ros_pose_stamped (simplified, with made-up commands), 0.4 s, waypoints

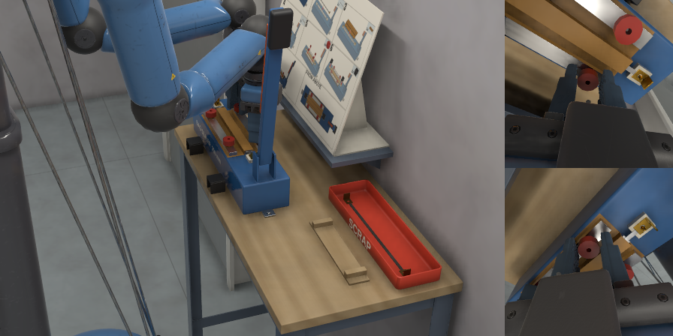R 430 -23 98, 0 0 -100, -72 -69 0, 29. L 452 105 98, 0 0 -100, -23 97 0, 29. Base. Camera -326 -1362 974, 41 74 -53, 88 -48 0
right_pose: {position: {x: 0.4299, y: -0.0233, z: 0.0980}, orientation: {x: 0.920, y: -0.392, z: -0.001, w: 0.002}}
right_gripper: {position: 0.0293}
left_pose: {position: {x: 0.4521, y: 0.1052, z: 0.0984}, orientation: {x: -0.117, y: 0.993, z: 0.000, w: 0.001}}
left_gripper: {position: 0.0293}
base: {forward: 0.0000, left: 0.0000, turn_left: 0.000}

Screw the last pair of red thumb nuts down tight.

right_pose: {position: {x: 0.4308, y: -0.0233, z: 0.0984}, orientation: {x: 1.000, y: 0.024, z: 0.000, w: 0.002}}
left_pose: {position: {x: 0.4523, y: 0.1052, z: 0.0989}, orientation: {x: -0.522, y: 0.853, z: 0.001, w: 0.001}}
base: {forward: 0.0000, left: -0.0001, turn_left: 0.000}
